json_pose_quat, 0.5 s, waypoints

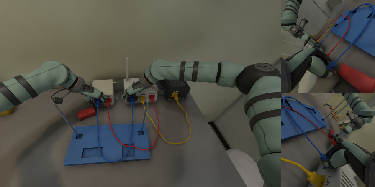R 561 -122 813, 10 2 -100, 10 99 3, 10, tips 15 29 104, 15 52 105, 3 52 105. L 577 38 812, 9 -3 -100, 18 98 -1, 26, tips 13 -20 105, 18 -58 105, 3 -59 105. Base. Camera 213 -26 1251, 64 -25 -73, -29 -96 8
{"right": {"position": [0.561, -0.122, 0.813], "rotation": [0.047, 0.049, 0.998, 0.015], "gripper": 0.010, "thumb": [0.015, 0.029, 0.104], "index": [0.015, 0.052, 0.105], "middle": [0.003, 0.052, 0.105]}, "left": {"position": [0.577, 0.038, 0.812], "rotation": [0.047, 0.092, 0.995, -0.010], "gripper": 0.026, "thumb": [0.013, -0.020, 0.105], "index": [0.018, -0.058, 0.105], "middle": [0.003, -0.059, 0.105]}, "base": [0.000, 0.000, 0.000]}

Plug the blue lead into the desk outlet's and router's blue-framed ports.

{"right": {"position": [0.565, -0.124, 0.811], "rotation": [0.046, 0.052, 0.997, 0.015], "gripper": 0.000, "thumb": [0.017, 0.058, 0.089], "index": [0.017, 0.033, 0.097], "middle": [0.004, 0.042, 0.101]}, "left": {"position": [0.580, 0.037, 0.810], "rotation": [0.046, 0.092, 0.995, -0.010]}}
